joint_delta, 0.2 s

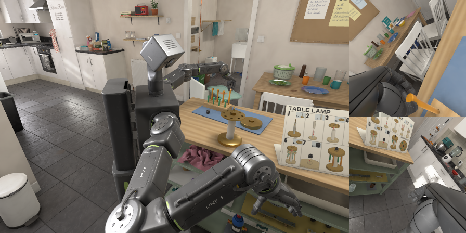R joints -64 60 92 126 90 -81 7, 314 -473 1024, 0 0 -100, 100 0 0, 81, tips 13 -10 103, 18 89 104, 3 90 105, -11 90 102, -24 88 86. L joints 106 54 -112 46 96 -53 12, 646 542 990, 0 0 -100, -94 -33 0, 11, tips 12 -27 104, 20 -50 106, 5 -51 105, -8 -34 52, -17 -33 47. Torso joints 659. Base. Camera 10 -772 1476, 14 88 -45, 99 -16 -1

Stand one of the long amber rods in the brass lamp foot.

R500500501500501499500500 L571504476540499454511489t502489497i499506498m500504499r500500499l500500499 B500500500
